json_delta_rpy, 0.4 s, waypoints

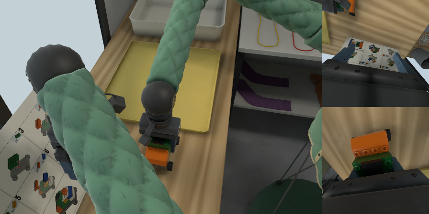R 660 125 59, 0 -1 -100, 100 -3 0, 64. L 774 323 287, 0 0 -100, 0 100 0, 110. Camera 539 631 780, 15 -67 -73, -98 -20 -3

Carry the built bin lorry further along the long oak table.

{"right": {"position": {"x": -0.4, "y": -0.6, "z": -17.2}, "grip": 0.45}, "left": {"position": {"x": -0.1, "y": 0.1, "z": 0.0}, "rotation": {"roll": 0.1, "pitch": 0.0, "yaw": 0.0}}}
